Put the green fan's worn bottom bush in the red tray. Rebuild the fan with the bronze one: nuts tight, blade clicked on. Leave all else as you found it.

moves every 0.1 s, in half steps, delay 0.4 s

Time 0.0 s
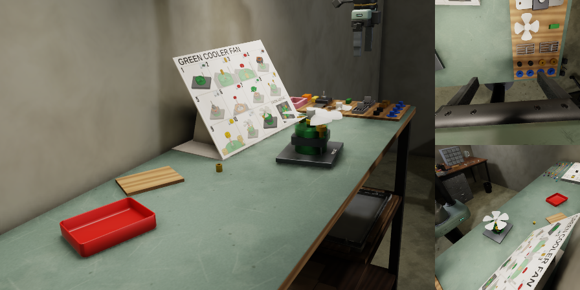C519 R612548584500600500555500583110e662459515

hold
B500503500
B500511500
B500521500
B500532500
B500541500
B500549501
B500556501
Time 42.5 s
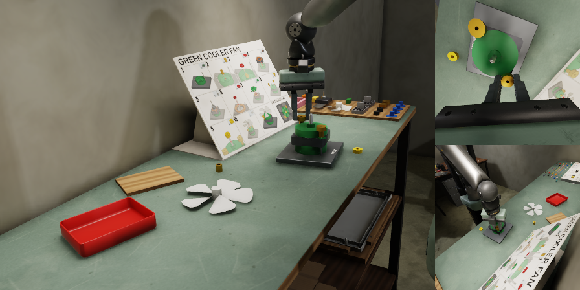C519 R552580522500600500400500495022e613473475

hold
hold
R500500500500500500500
hold
hold
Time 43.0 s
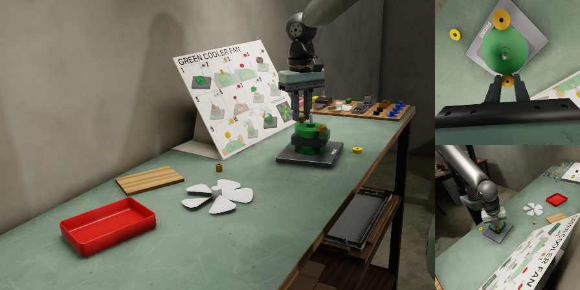C519 R552580522500600500405500468022e615475478

hold
R500500503500548500511
R500500503500594500500
R499500502500608500500
R500500500500608500500
R500500500500606500500
R500500500500606500500
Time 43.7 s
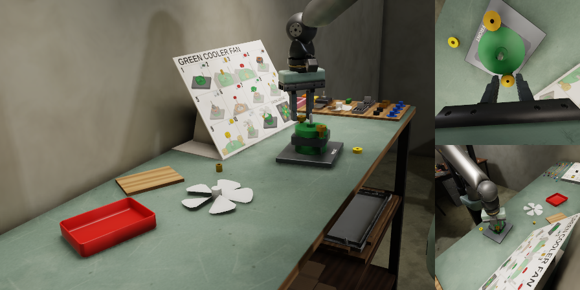C519 R553580523500600500400500491033e614474477

R500500500500608500500
R500500500498608499500
R501500498498606499500
R500500500500606500500
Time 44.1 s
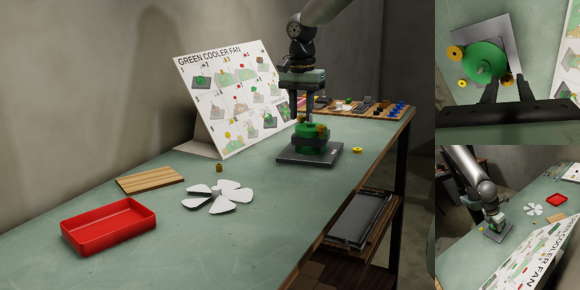C519 R552580523499600500426500567033e609472472

R500500500500608500500
R500500500500608500500
R500500500501606498500
R500500500500606500500
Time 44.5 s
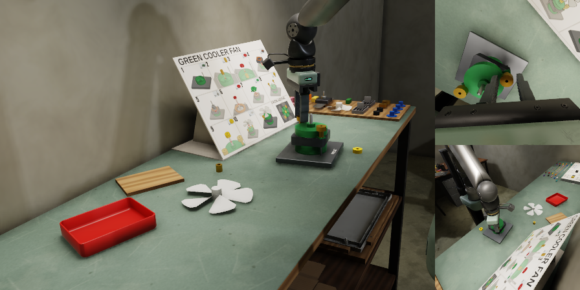C519 R553580523500600500499500600033e604471468

R500500500500608500500
R500500500500608500500e487500490
R498498499500606500500
R502500501500606500500
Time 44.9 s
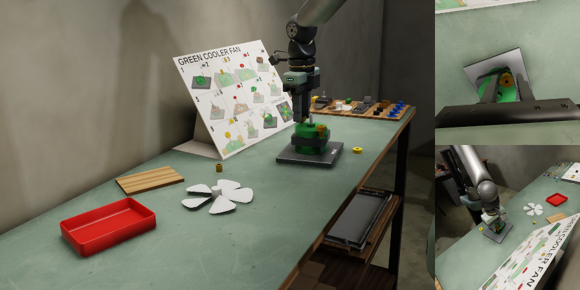C519 R553580523500600500573500569033e599470464

R498500499500608500500
R500500500500608500500
R500500500500606500500
R500500500500606500500
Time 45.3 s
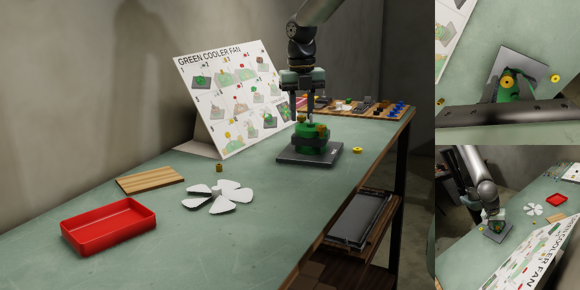C519 R553580523500600500600500494033e595470462

R500500500500608500500
R500500500500608500500
R500500500500606500500
R500500500500606500500
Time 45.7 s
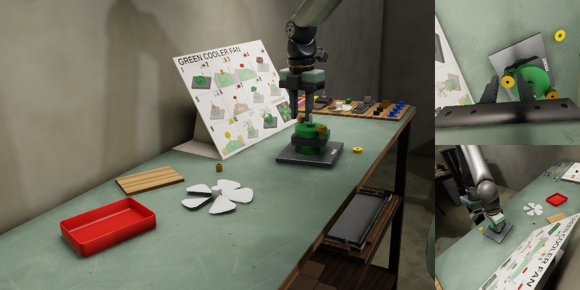C519 R552580523500600500563500422033e591470459

R500500500500608500500
R500502500500600500500
R500500500500562500500
R500500500
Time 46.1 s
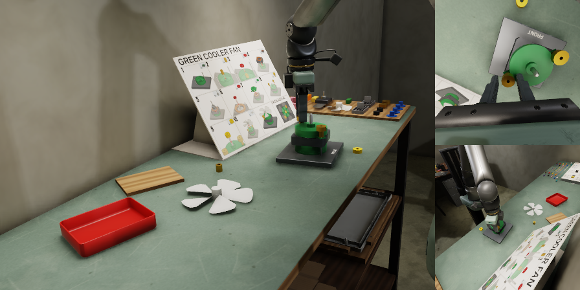C519 R553580523500600500486500401033e586471455

hold
hold
R500500500500500500467
hold
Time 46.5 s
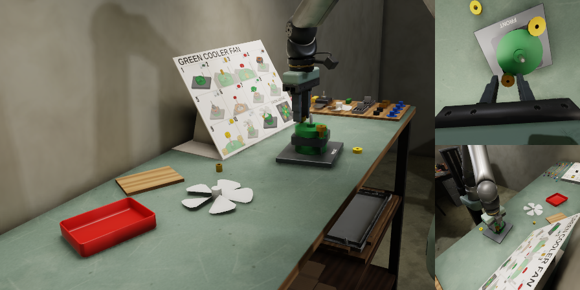C519 R552580523500600500434500425033e581472453

hold
hold
R502500501501474498500
R502500501501432498500
R502500501500404500500
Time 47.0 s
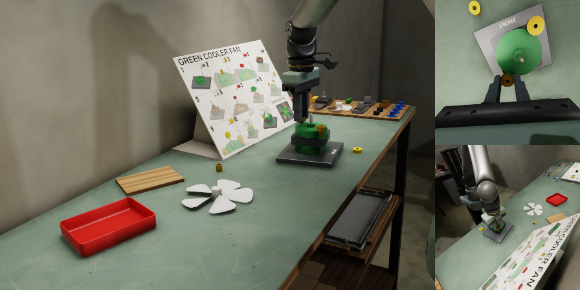C519 R552580523500600500434499425023e581472453

R502500501500394500500
R502500501500392500500
R502500501500392500500
R502500501500392500500e528496519
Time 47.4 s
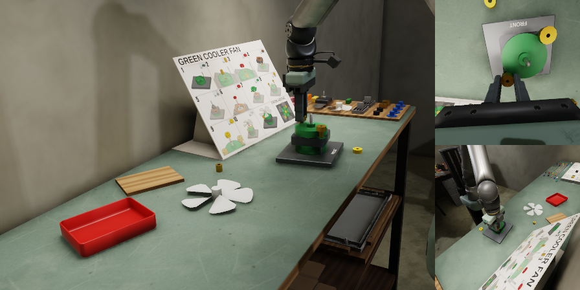C519 R552580523500600500462500407022e583472454

R502500501500392500500
R502500504500392500500
R500500503500392500500
R500500503500392500500
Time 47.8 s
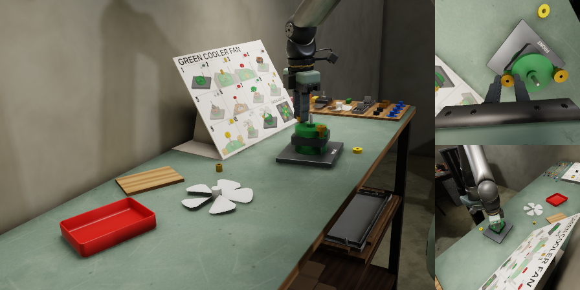C519 R552580523500600500542500409022e588471457

R500500503500392500500
R500500503500392500500
R500500503500392500500
R500500503500392500500
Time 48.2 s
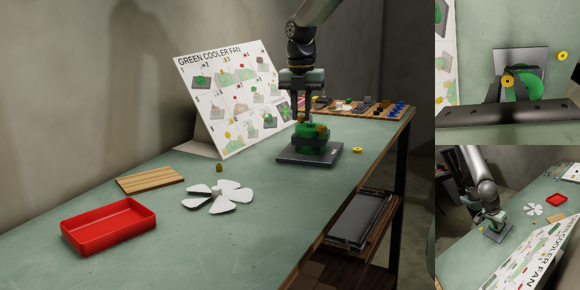C519 R552580522500600500595500469022e593470460

R500500503500392500500
R500500503500392500500
R499500502500392500500
R499500502500392500500
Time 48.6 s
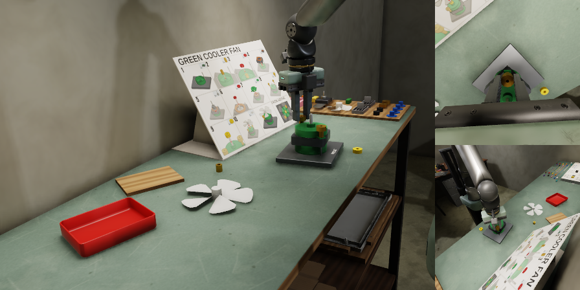C519 R552580522500600500587500549022e597470463

R499500502500392500500
R499500502500392500500e526504522
R499500502500392500500
R499500502500392500500
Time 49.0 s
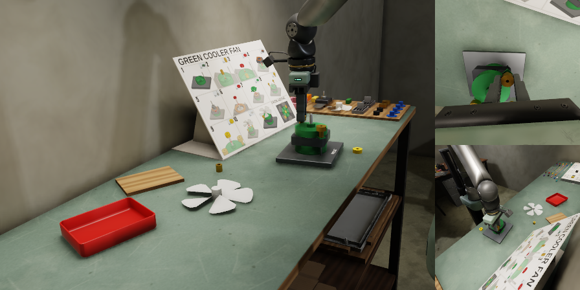C519 R553580523500600500524500597022e601470466

R499498502500392500500
R500498500500394500500
R500498500500394500500
R500498500500392500500
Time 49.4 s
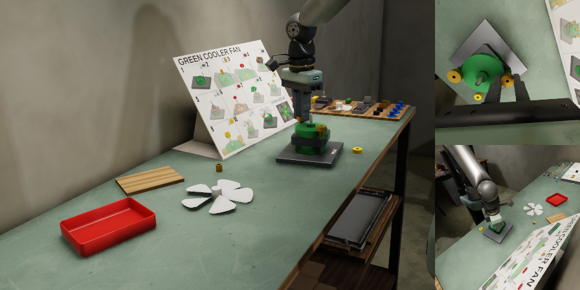C519 R553580523500600500444500583022e606471470

R500498500500392500500
R500500500499418502500
R500500500499462502500
hold
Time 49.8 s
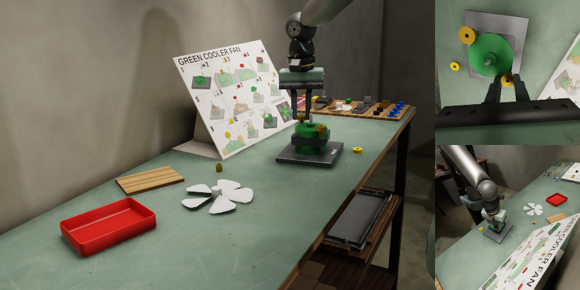C519 R552580523500600500401500516022e611472474

hold
hold
hold
hold
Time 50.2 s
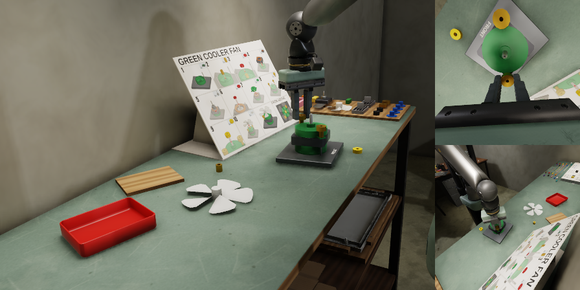C519 R552579523500600500405500468022e615474477

R498500499
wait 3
R500484500
R500472500500504500500
R502470501500524500500
R504478505500544500500
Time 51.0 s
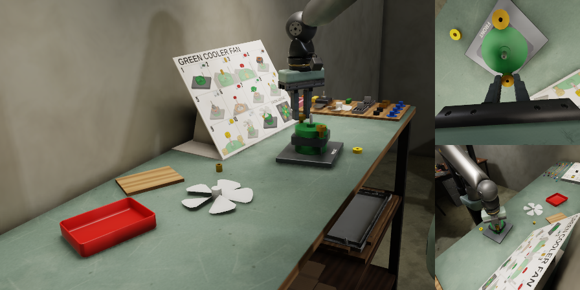C519 R552579523500600500405500468022e615474477

R506488509500558500500
R508496513501564498500
R510506520500564500500
R512514524500564500500
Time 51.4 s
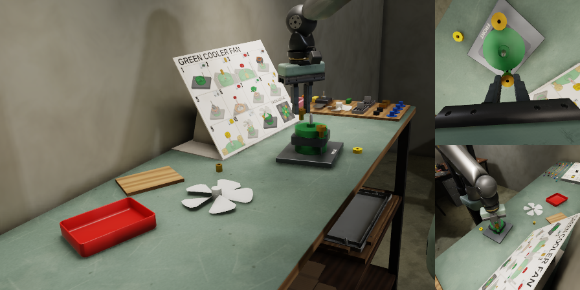C519 R552575523500600500403500476022e615472474

R517520528500566500500
R516524529500566500500
R516528532500566500500
R518530533500566500500
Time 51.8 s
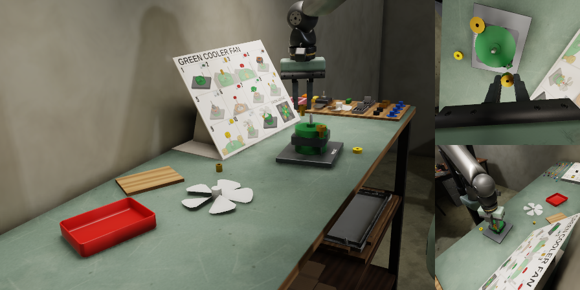C519 R554574526500600500403500522022e613471472

R519534532500564500500
R519534532500564500500
R516536532500566500500
R514534528501566498500
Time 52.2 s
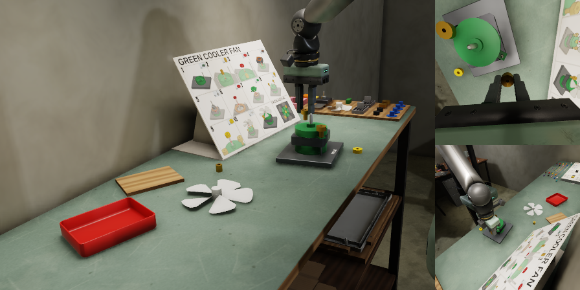C519 R558579532500600500426500567022e610474475

R514532525501564498500
R512530521500566500500
R510528517500566500500e489516514
R508522513500562500500e488512509
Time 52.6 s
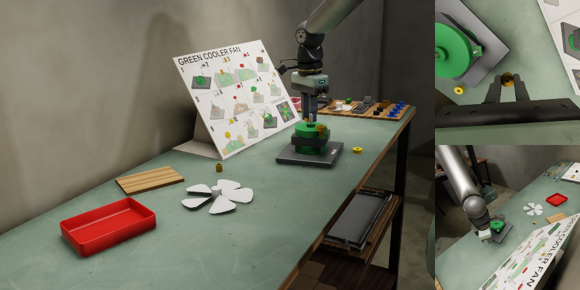C519 R561587540500600500468500595022e607478480

R504518508502550501500e486508505
R500516503502534501500
R502510501500516500500
hold
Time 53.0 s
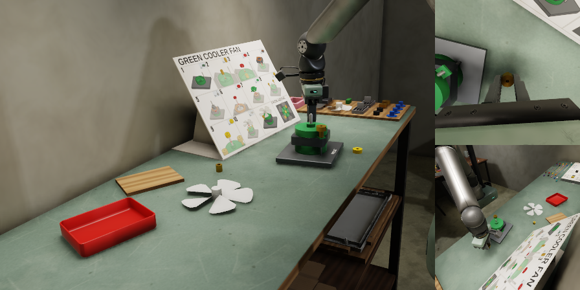C519 R564594544500600500518500598022e603481483

hold
R500502500500500500511
hold
hold
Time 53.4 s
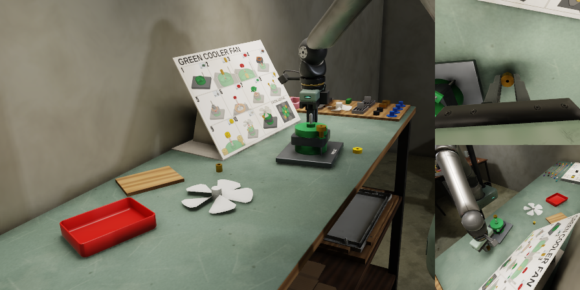C519 R565597545500600500544500590022e601483484

hold
R500490500
R500476500500502500500
R499456494500512500500
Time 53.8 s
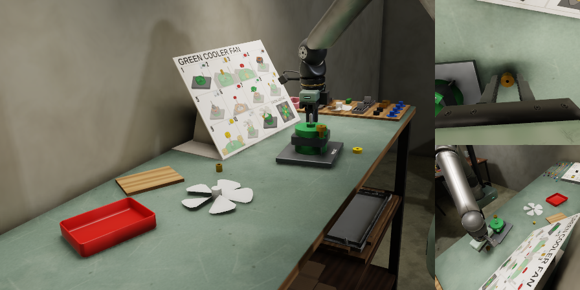C519 R565597545500600500544500590033e601483484

R500438487500528500500
R498428473500540500500
R495426456500548500500
R493432440498552499500
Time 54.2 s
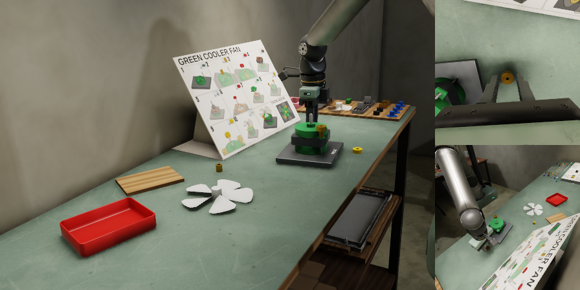C519 R565594545500600500546500589033e601482483

R492442427498552499500
R493456420500552500500
R492466411500552500500
R493480410498552499500
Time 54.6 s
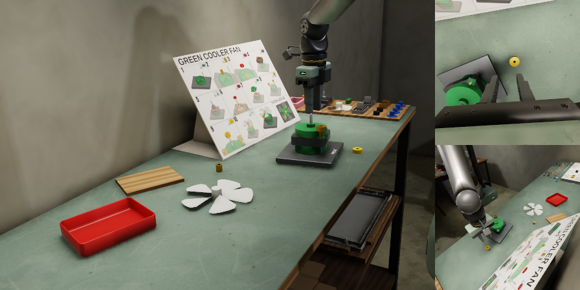C519 R564578538500600501571500570033e602473472

R491494408498556499500
R492508417500558500500
R493520430499556502500
R494530451499552502500
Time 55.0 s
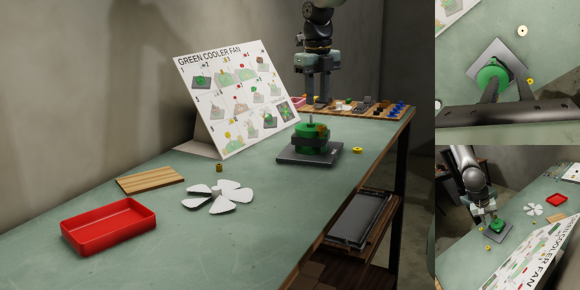C519 R562569519500600501593500536033e604465455

R498534473498544499500
R498526489498528499500
R500512497500512500500
R500502500
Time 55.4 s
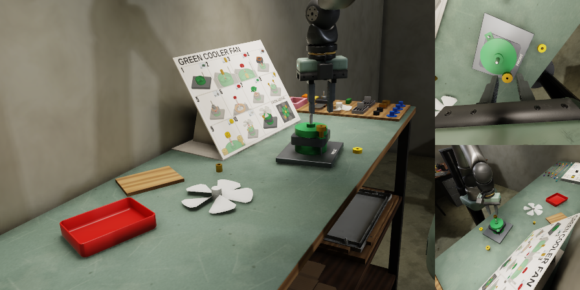C519 R560571502500600500600500494033e606461444

hold
hold
hold
R500510500
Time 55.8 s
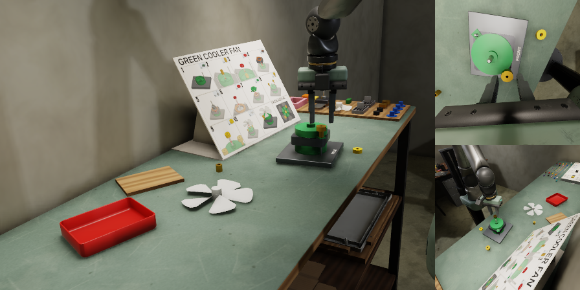C519 R560576500500600500597500476033e605461444

R500522500
R500524500
R500518500
R500510500
R500504500
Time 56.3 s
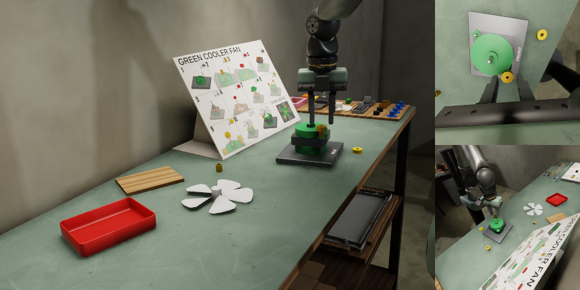C519 R560577500500600500597500476033e604461445

hold
hold
R500500500500500500467
hold
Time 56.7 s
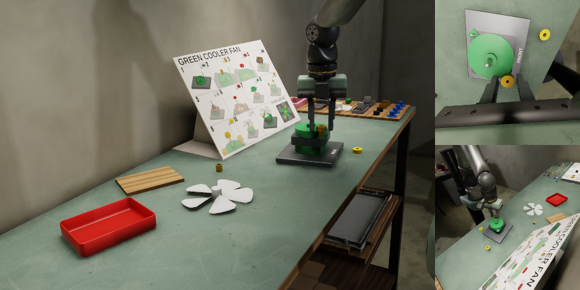C519 R560581500500600500597500477033e603462447

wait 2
R500500500500478500500
R500500500500436500500
R500500500500408500500
R500500500500402500500
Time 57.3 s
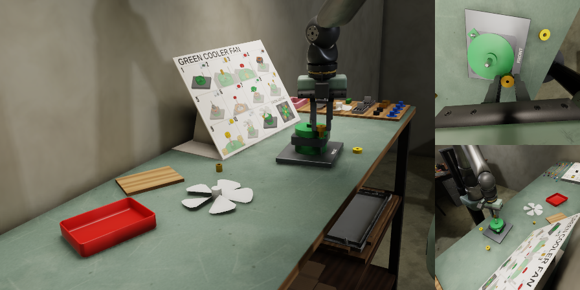C519 R560581500500600500597500477023e603462447

R500500500500402500500
R500500500500402500500
R500500500500402500500
R500500500500400500500
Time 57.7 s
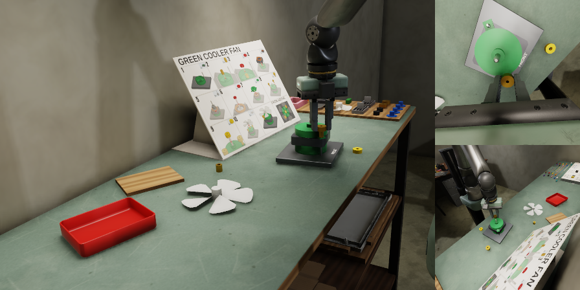C519 R560581500500600500598500518023e604462448

R500500500500400500500
R500500500500402500500
R500500500500402500500
R500500500500402500500
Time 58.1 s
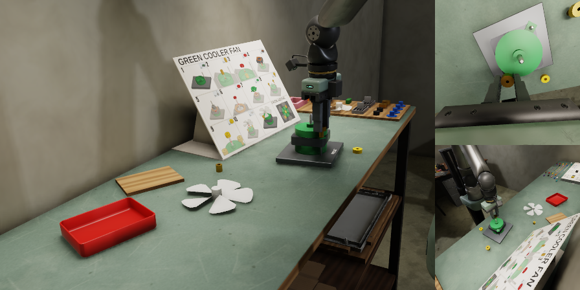C519 R560581500500600500560500580023e605462449

R500500500500400500500e516502512
R500500500500400500500
R500500500500402500500
R500500500500402500500
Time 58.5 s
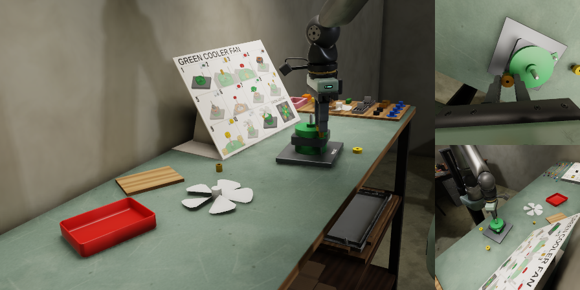C519 R560581500500600500488500599023e607462451

R500500500500400500500
R500500500500400500500
R500500500500400500500
R500500500500402500500
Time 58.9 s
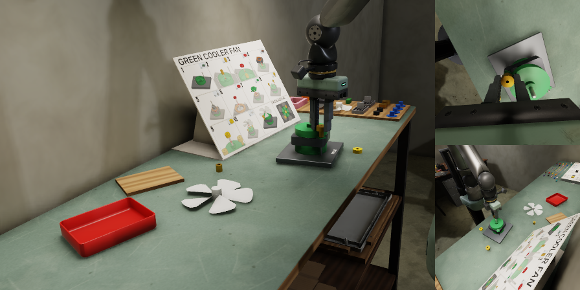C519 R560581500500600500423500564023e610463453

R500500500500424500500
R500500500500464500500
hold
hold
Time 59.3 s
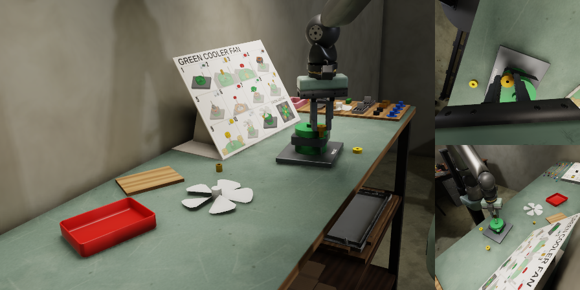C519 R560581500500600500400500493023e613463455

R500500500500546500510
R500500500500592500500
R500500500500608500500
R500500500500608500500
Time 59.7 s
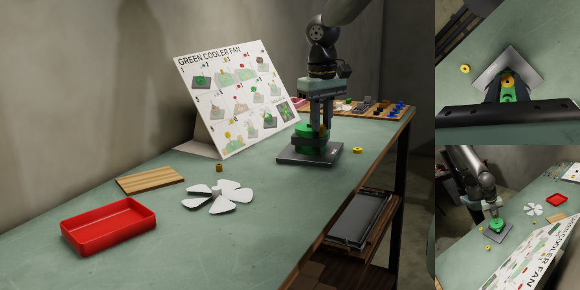C519 R560581500500600500409500459023e614464457

R500498500500606500500
R500498500500606500500
R500500500500606500500
R500502500500608500500
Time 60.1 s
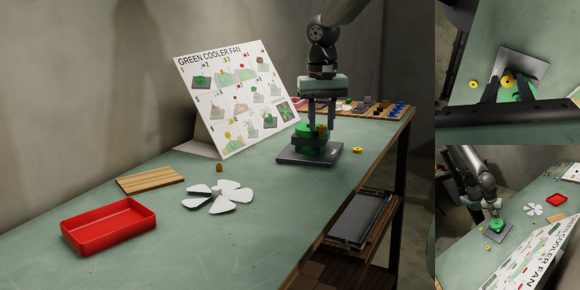C519 R560581500500600500401500513033e612463455

R500500500500608500500
R500500500498608499500
R502500501498608499500
R500500500500608500500
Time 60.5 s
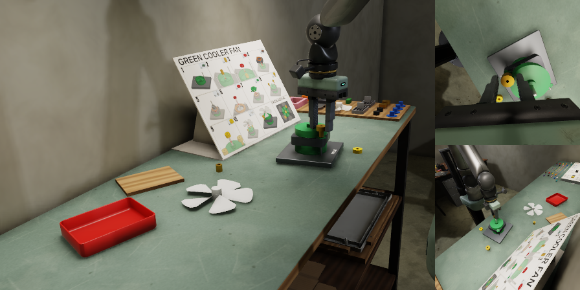C519 R560581500499600500442500581033e609462452

R500500500500606500500
R500500500500606500500
R500500500500606500500
R500500500500608500500
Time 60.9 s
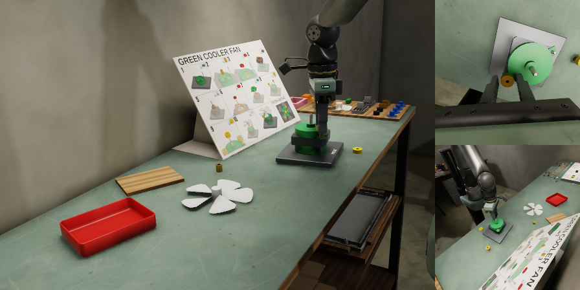C519 R560581500500600500520500598033e607462450

R500500500500608500500
R500500500500608500500
R500500500500608500500e497500498
R500500500500606500500
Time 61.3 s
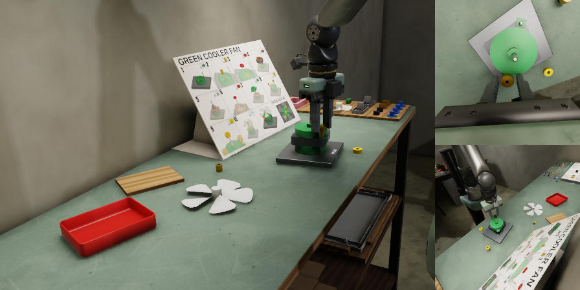C519 R560581500500600500585500552033e604462448

R500500500500606500500
R498500499500606500500
R500500500500608500500
R500500500500608500500
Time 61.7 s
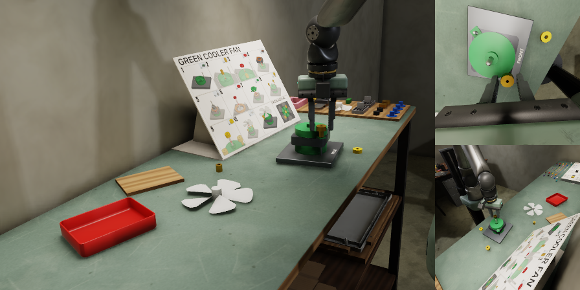C519 R560581500500600500596500472033e603462447

R500500500500606500500
R500500500500606500500
R500500500500608500500
R500500500500600500500
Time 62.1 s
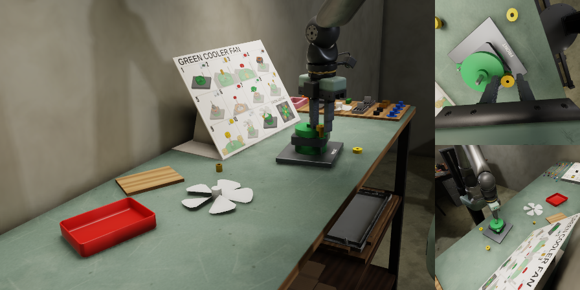C519 R560581500500600500545500411033e601462445

R500500500500562500500
hold
hold
R500500500500500500500
